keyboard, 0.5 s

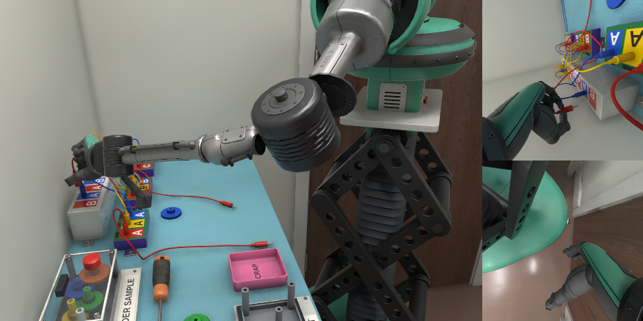R 456 869 1138, 64 73 -25, -63 68 37, 96, tips 15 -12 123, 21 106 124, 4 106 125, -13 107 122, -28 104 102. L -368 377 756, -87 47 13, -12 4 -99, 0, tips 18 -35 106, 19 -56 108, 6 -45 63, -10 -43 56, -22 -41 51. Base. Camera 1319, -1 42 91, 100 3 0

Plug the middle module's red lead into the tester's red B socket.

L> a2 f15 s1 q1 j2 x1 thumb -1 4 2 index 0 -3 1 ring 0 0 1
